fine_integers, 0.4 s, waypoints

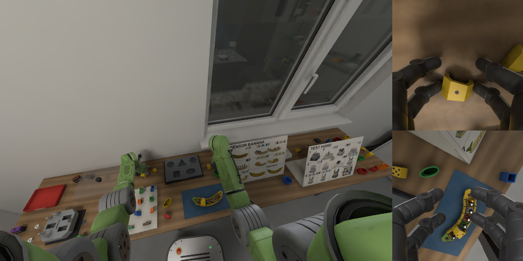R 456 -192 195, -6 -18 -98, -82 -56 15, 32, tips 18 -24 147, 18 24 147, -18 25 146, -18 -24 147. L 578 330 19, 18 -1 -98, -9 -100 0, 41, tips 19 29 146, 18 -28 147, -18 -28 147, -18 29 147. Base. Camera 114 -7 919, 68 -7 -73, -10 -100 0
45597,-19157,19544,26185,-13679,468,3248,1842,-2432,14663,1842,2416,14696,-1842,2453,14642,-1842,-2430,14695,57823,32950,1901,31228,-1426,2765,4087,1862,2899,14634,1842,-2788,14674,-1842,-2830,14690,-1842,2852,14667,0,0,0

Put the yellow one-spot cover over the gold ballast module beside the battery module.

43568,-27688,20510,21217,-19046,377,3234,1842,-2430,14668,1842,2408,14701,-1842,2444,14648,-1842,-2386,14628,57784,32926,1859,31227,-1421,2762,2740,1862,2328,14533,1842,-1805,14473,-1842,-1813,14415,-1842,1914,14481,-1,-12,-2
